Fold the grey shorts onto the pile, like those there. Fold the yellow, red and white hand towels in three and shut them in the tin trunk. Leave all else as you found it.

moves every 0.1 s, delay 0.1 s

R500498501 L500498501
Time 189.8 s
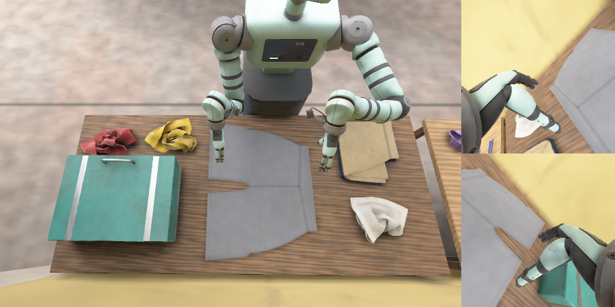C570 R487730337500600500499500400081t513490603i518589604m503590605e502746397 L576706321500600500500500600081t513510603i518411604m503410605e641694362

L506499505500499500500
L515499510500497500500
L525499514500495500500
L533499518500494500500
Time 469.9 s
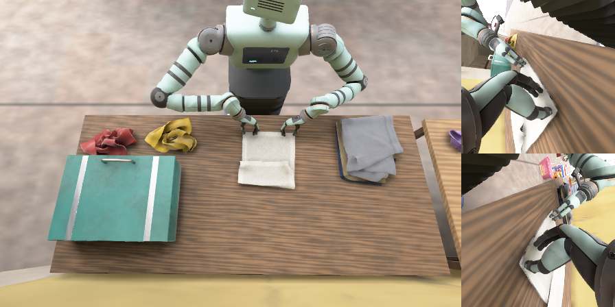C570 R519778376499591458600500497033t513517604i517563605m504563605e424727395 L568778374498591458600500494034t513484605i518438606m503438605e648755431

R500502500 L500501500
R499501500 L500501500
R499501500
R500501499
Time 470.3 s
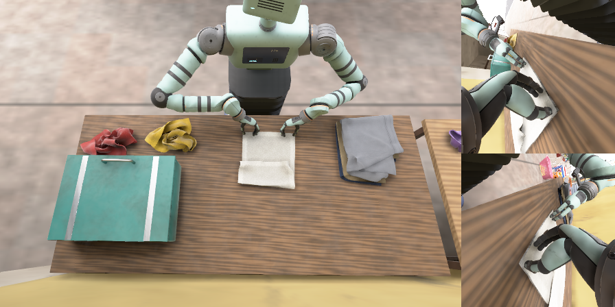C570 R518779376499591458600500497034t513517604i517563605m504563605e424727395 L568779374498590457600500494034t513484605i518438606m503438605e648755431

R500501499i501499500 L500501500i500499499
hold
hold
hold
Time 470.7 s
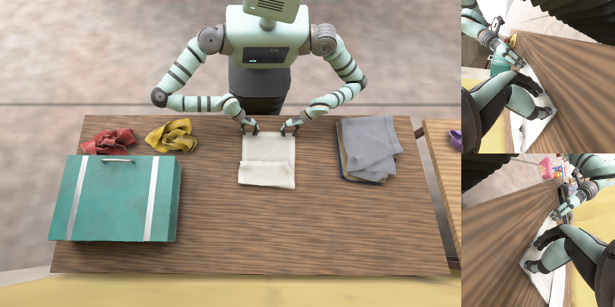C570 R519779375499591458600500497033t513516604i518562605m504563605e424727395 L568779374498590457600500494034t513484605i518438605m503438605e648755431

Ri501500501 Li500500501
hold
Rt500504500i500496500m500495500 L499500500t500495500i500503501m500505500
R500502500i500495500 Li500504500
R501502500t500505500i500494500 L499501499t500495500i500505500m500505500
R501501500t500504500m500495500 L498501499t500495500i500505500m500505500
R501501500t500504500i500494500 L498501500t500496500i500505500m500505500
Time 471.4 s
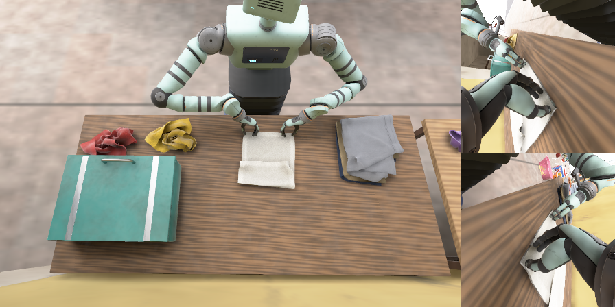C570 R519779375499591458600499497026t513520604i518560606m504558605e424727395 L567779374497590457600500494025t513479605i517441605m503443605e647756430

R501502500t500504500i500494500m500495500 L498501500t500496500i500505500m500505500
R501502500t500504500i500493499m500495500 Lt500496500i501505500m500505500
R501502500t500504500i500498499m500495500 L499501500t500495500i501505500m500505500
R501502500t500504500m500495500 L499501500t500495500i501506500m500505500
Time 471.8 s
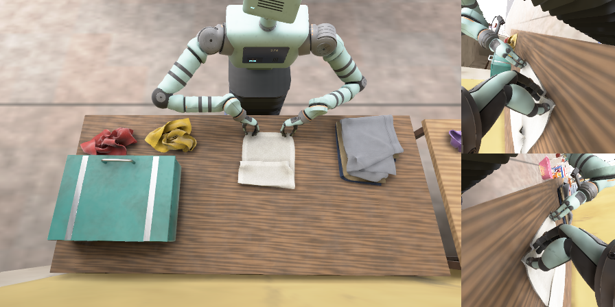C570 R520779375500591458600499497018t513524604i517556606m504553605e425728394 L566779374497590457600500494017t513475605i517444606m503448605e647756430

Rt500504500m500495500 L499501500t500495500i500506500m500505500
R501501500t500504500i501501500m500495500 L499501500t500495500i500502500m500505500
Rt500505500i501502501m500495500 L499501500t500495500m500506500
R502501500t500505500m500494500 Lt500494499m500506499
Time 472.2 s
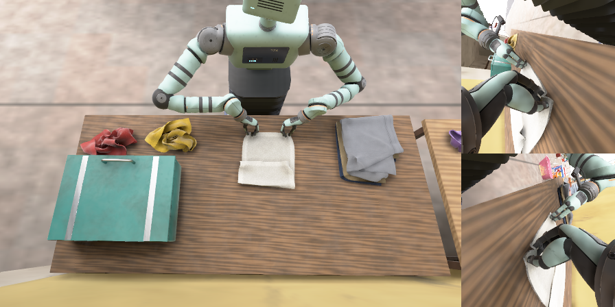C570 R521779375499591458600500497010t512528605i517555604m504547606e426728394 L565779374497590457600500494006t513470605i517448606m503454606e646756429

Rt500505500m500494500 L499501500t500493499m500507499
R501502500t500507500m500493499 Lt500492500m500504499
Rt501506499i500502500m500497498 Lt501485495i500508498m501506497
Rt502517494i500493498m500492496 Lt503471486i499518493m501512493
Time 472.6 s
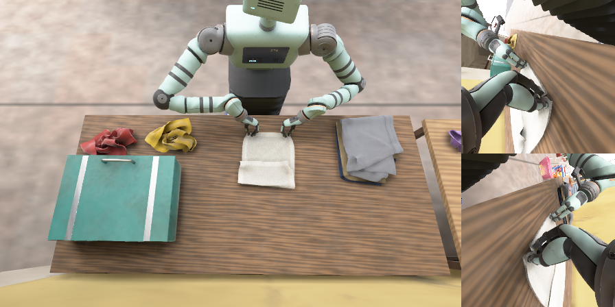C570 R521779375499591458600500497007t512529606i517554605m504544607e426728393 L565779374498590457600500494004t512469606i517449605m503455607e646756429

Rt504530486i500484495m501487493 Lt505463477i499525488m502518490
R500501500t505537479i499478492m501484492 Lt505464478i499522489m502517491
Ri499480492 Lt506464479
R499502501
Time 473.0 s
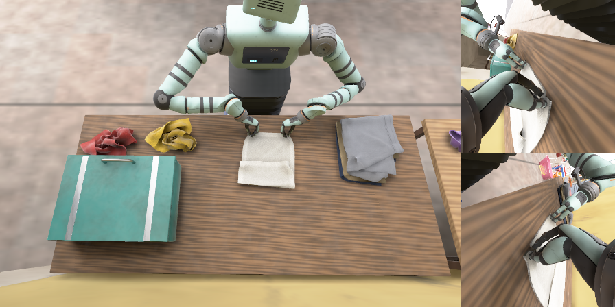C570 R521779375499591457600500497001t514534605i519550604m502544606e426728393 L565779374498590457600500494000t512467605i517453605m502455607e646757429

Ri494484492
Rm501483490
hold
hold
R498498501i493485493 L501495500
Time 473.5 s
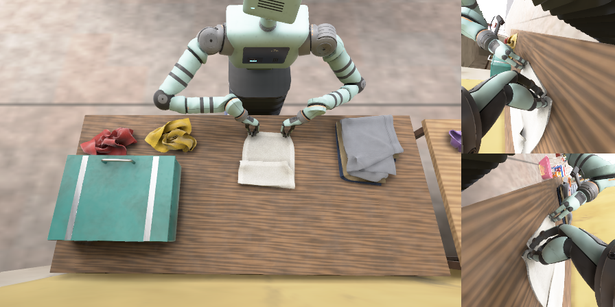C570 R522779375499590457600499497001t516533605i523548604m504545607e426728393 L565779374497590457600500494000t512467605i518453605m502455607e646757429

R498492500 L501489499500499499500
R499485498500501500500i495484492 L500483497
R499480497500501499500i501482492 L500479497500500499500
R499479496500501499500 L499479496501500499500
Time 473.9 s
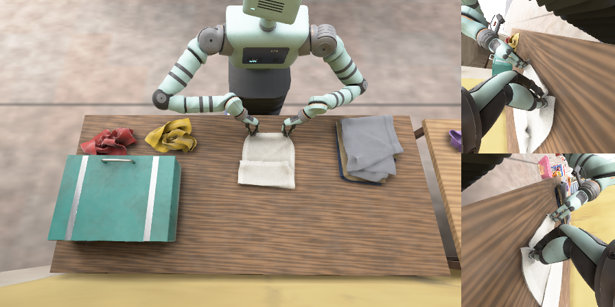C570 R521774374499591458600499496000t515536604i514549604m503543607e426724392 L565773372499590457600499495000t512467605i518453605m502456607e647753424

R499480495 L499480494501499499500
R500481493502501500500m501485491 L499481492502499499500
R500482491504500500500 L500482491504500500500e498488480
R499483490505500500500 L500483489505500500500e498488480
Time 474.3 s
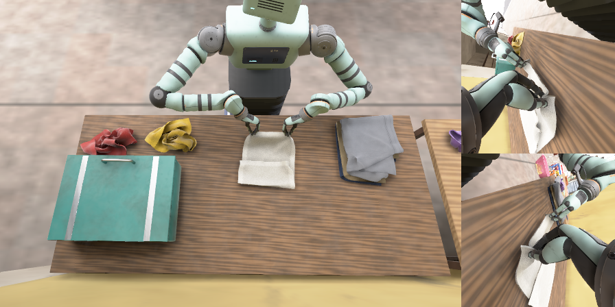C570 R521766371499592461600499495000t516536604i516549604m503543606e425716390 L565765369500592461600498495000t512467605i518453605m502456607e647747415

R498484489506500500500 L499483488505500500500e497486479
R498484487506500500500 L499483487505500500500e496486480
R499484486505500500500 L499484485505500500500
R499486485504500500500 L499486484505500500500
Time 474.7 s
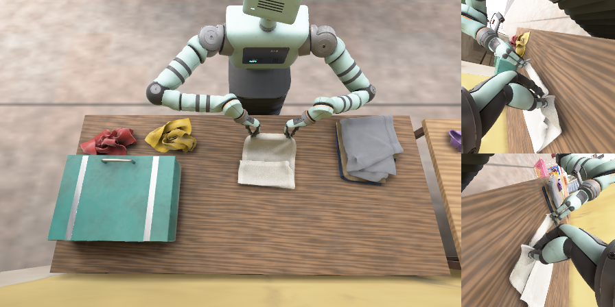C570 R520759365499595469600499495000t516536604i516549604m503543606e426708388 L564758363500595469600498495000t512467605i518453605m502456607e646741406

R499487486504500500500 L499488485505500500500
R498490488504500500500 L499490488503500500500
R498493492 L500493491502500500500
R499495496501501500500 L500496496
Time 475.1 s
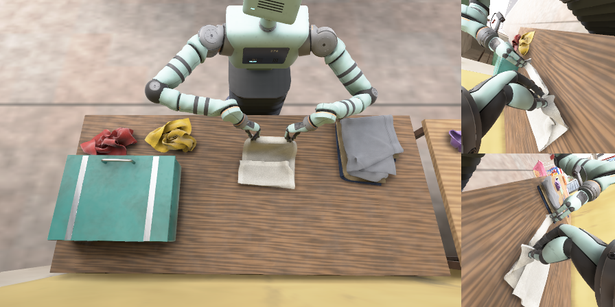C570 R520755359500597474600499495000t516536604i516549604m503543606e426703387 L564755357500597474600498495000t512467605i518453605m502456607e644737401

R500498500
R500499502500500500500 L500498501
hold
R500499501
